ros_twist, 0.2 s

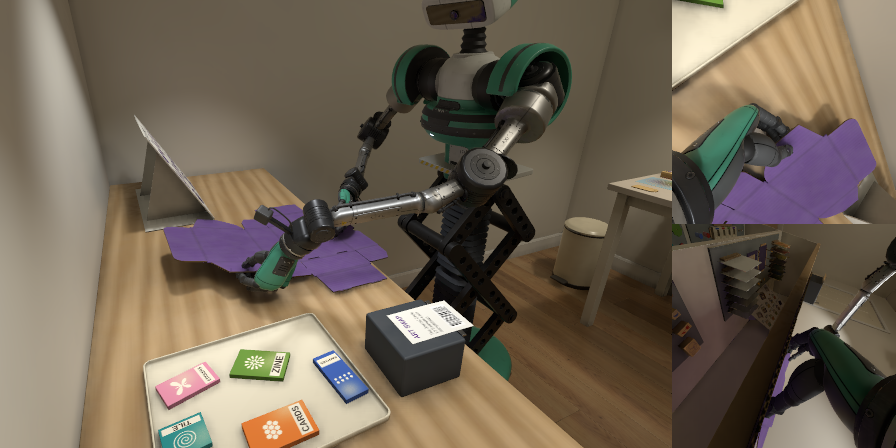R 436 -66 11, 92 5 -39, -5 100 2, 96, tips 13 -12 123, 17 106 124, 4 106 125, -13 107 122, -28 103 103. L 701 131 46, 30 -90 -32, -42 -43 80, 0, tips 15 -41 125, 24 -57 126, 6 -53 124, -10 -42 56, -22 -42 51. Base. Camera 857 893 475, -40 -83 -39, -90 43 1

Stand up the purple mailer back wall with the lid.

right_twist: {linear: {x: 0.000, y: 0.000, z: 0.000}, angular: {x: 0.00, y: 0.00, z: 0.00}}
right_gripper: {position: 0.096}
right_thumb: {thumb_x: 0.004, thumb_y: -0.005, thumb_z: -0.003}
right_index: {index_x: 0.004, index_y: -0.001, index_z: -0.006}
right_middle: {middle_x: 0.000, middle_y: 0.000, middle_z: 0.000}
right_ring: {ring_x: 0.000, ring_y: 0.000, ring_z: 0.000}
right_little: {little_x: 0.000, little_y: 0.000, little_z: 0.000}
left_twist: {linear: {x: -0.025, y: -0.024, z: 0.048}, angular: {x: 0.08, y: -0.13, z: -0.04}}
left_gripper: {position: 0.000}
left_thumb: {thumb_x: -0.006, thumb_y: 0.055, thumb_z: 0.020}
left_index: {index_x: 0.006, index_y: -0.035, index_z: 0.013}
left_middle: {middle_x: -0.003, middle_y: -0.017, middle_z: 0.009}
left_ring: {ring_x: 0.000, ring_y: 0.000, ring_z: 0.000}
left_little: {little_x: 0.000, little_y: 0.000, little_z: 0.000}
cmd_vel: {linear: {x: 0.000, y: 0.000}, angular: {z: 0.00}}
